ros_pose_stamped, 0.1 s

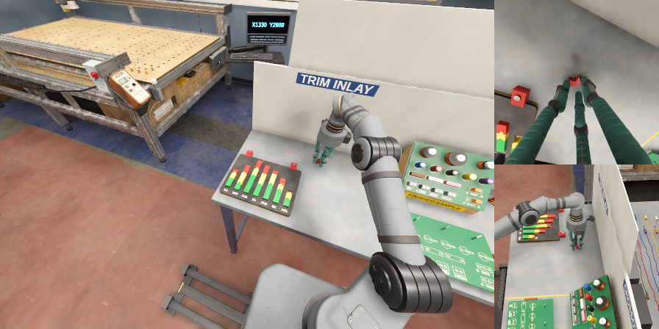R 668 79 16, 1 0 -100, 90 -44 1, 27. Base. Camera 12 196 675, 60 23 -77, 35 -94 0
pose: {position: {x: 0.6681, y: 0.0787, z: 0.0161}, orientation: {x: 0.848, y: 0.529, z: 0.001, w: 0.003}}
gripper: {position: 0.0268}
base: {forward: 0.0000, left: 0.0000, turn_left: 0.000}

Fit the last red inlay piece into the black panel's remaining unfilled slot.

pose: {position: {x: 0.6681, y: 0.0787, z: 0.0191}, orientation: {x: 0.849, y: 0.529, z: 0.002, w: 0.003}}
gripper: {position: 0.0239}
base: {forward: 0.0000, left: 0.0001, turn_left: 0.000}
